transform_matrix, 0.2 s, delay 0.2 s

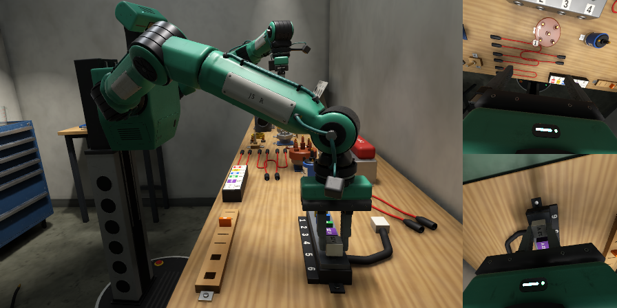R 669 -635 67, 0 1 -100, -100 -1 0, 27. L 589 19 296, 0 0 -100, 0 -100 0, 110. Base. Camera 580 -1149 377, -16 95 -26, 99 15 -7
right matrix: 0.007 -1.000 -0.002 0.669 -1.000 -0.007 0.008 -0.635 -0.008 0.001 -1.000 0.067; gripper: 0.027
left matrix: 1.000 0.000 -0.002 0.589 0.000 -1.000 0.002 0.019 -0.002 -0.002 -1.000 0.296; gripper: 0.110
base: 0.000 0.000 0.000

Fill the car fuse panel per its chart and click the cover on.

right matrix: 0.008 -1.000 -0.001 0.667 -1.000 -0.008 0.004 -0.634 -0.004 0.001 -1.000 0.049; gripper: 0.000
left matrix: 1.000 0.000 -0.001 0.588 0.000 -1.000 0.002 0.020 -0.001 -0.002 -1.000 0.297
